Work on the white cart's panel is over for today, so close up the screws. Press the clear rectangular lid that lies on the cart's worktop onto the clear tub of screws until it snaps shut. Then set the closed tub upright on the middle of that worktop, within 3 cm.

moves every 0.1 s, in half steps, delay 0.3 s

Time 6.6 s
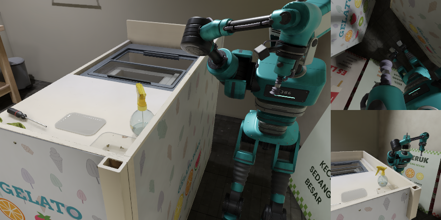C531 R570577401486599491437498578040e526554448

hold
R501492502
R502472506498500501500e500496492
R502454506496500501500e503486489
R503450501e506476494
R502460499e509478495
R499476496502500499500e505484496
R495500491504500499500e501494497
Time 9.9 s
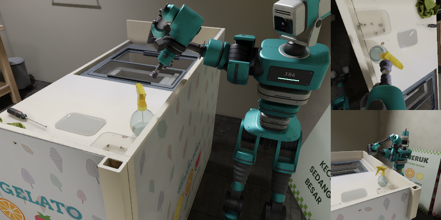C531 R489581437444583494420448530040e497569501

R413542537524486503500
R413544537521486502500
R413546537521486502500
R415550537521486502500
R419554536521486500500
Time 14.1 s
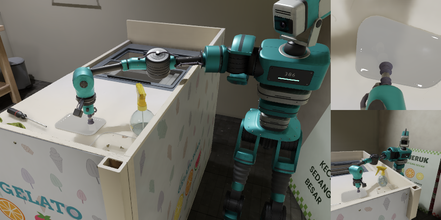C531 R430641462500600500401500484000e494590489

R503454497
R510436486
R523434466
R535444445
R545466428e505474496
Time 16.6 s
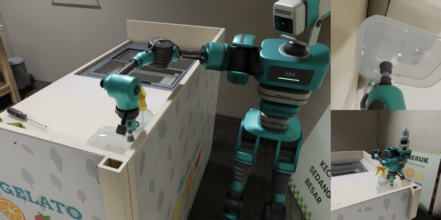C531 R474625415500600500401500484000e496578481

R500516500
R500520500
R500526500
R500532500
R500534500
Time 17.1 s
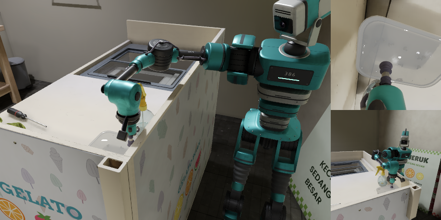C531 R474629414500600500401500484000e496579481

R498532501
R498528501
R498514501
R498498501
R498484501
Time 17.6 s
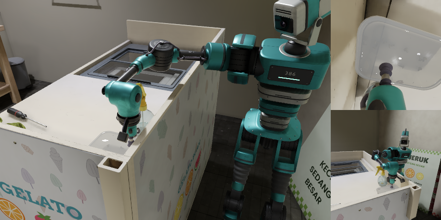C531 R474631414500600499401499484000e496580481

R500474500
R502472499
R502480499
hold
R500498500
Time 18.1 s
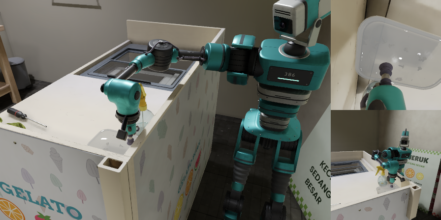C531 R474628414500600500401500484000e496579481

hold
hold
hold
R489500505
R474498512
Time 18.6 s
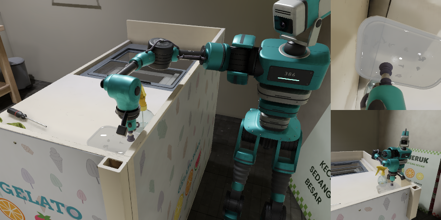C531 R474625414500600500401500484000e496578481

R453498523
R433496533
R422494545
R419496556
R422496566
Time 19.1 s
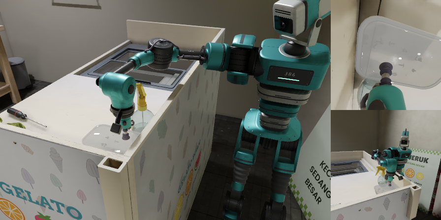C531 R468625417500600500401500484000e496578482

R431496574
R441496581
R452498588
R464498595
R472500599
